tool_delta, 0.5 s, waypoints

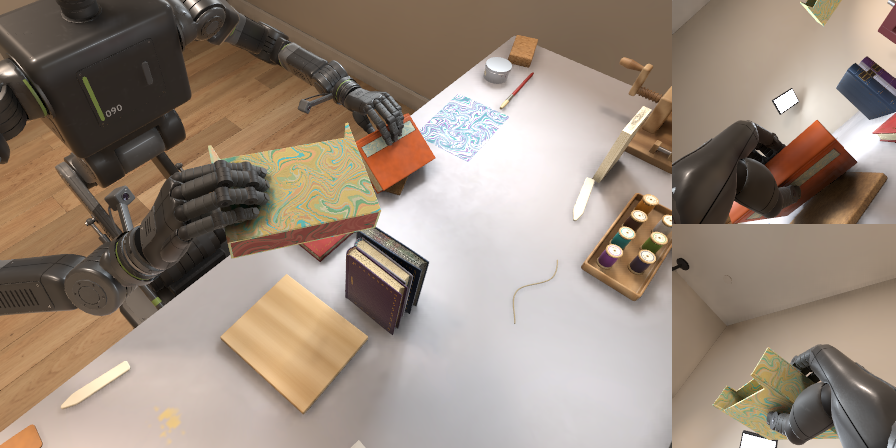R -91 395 348, 96 3 27, 7 -99 -13, 33, tips 15 21 124, 20 69 126, 4 69 125, -12 69 122, -27 68 109. L 108 715 775, 54 57 -62, -28 82 50, 27, tips 15 -23 125, 22 -65 126, 4 -64 125, -12 -63 121, -27 -61 109. Camera 1608, 0 80 61, 100 0 0

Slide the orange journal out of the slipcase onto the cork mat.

R500500500500500500485t497540484i500478493m500491497r500493498l501497499 L500501497496503494506t500504499i500497500m500497500r500497500l499497500
